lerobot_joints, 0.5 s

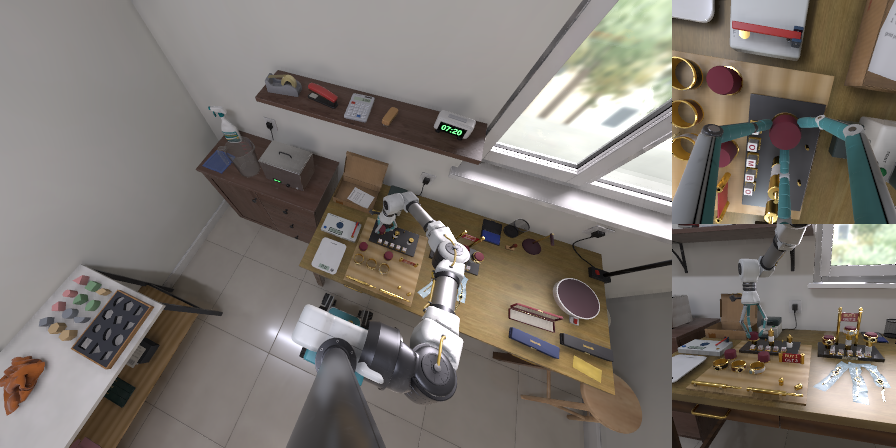R joints 71 12 -100 50 -96 67 -119, 611 -20 79, 0 0 -100, 93 -36 0, 44, tips 0 -26 200, 26 14 199, -25 15 199. Torso joints 504. Base. Camera 34 18 1257, 39 17 -91, 38 -92 0
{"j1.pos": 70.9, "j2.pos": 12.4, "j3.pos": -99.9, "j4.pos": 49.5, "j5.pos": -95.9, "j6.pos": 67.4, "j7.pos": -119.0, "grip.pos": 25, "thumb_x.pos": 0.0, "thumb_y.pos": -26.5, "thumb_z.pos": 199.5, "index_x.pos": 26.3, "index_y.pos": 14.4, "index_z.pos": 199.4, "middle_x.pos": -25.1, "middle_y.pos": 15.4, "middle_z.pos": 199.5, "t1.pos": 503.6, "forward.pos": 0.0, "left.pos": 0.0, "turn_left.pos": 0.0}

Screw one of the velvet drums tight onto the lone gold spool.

{"j1.pos": 70.3, "j2.pos": 12.2, "j3.pos": -98.4, "j4.pos": 49.2, "j5.pos": -97.4, "j6.pos": 68.2, "j7.pos": -50.1, "grip.pos": 16, "thumb_x.pos": 0.0, "thumb_y.pos": -11.5, "thumb_z.pos": 195.5, "index_x.pos": 4.4, "index_y.pos": 3.9, "index_z.pos": 193.2, "middle_x.pos": -6.1, "middle_y.pos": 2.4, "middle_z.pos": 193.5, "t1.pos": 503.6, "forward.pos": 0.0, "left.pos": 0.0, "turn_left.pos": 0.0}
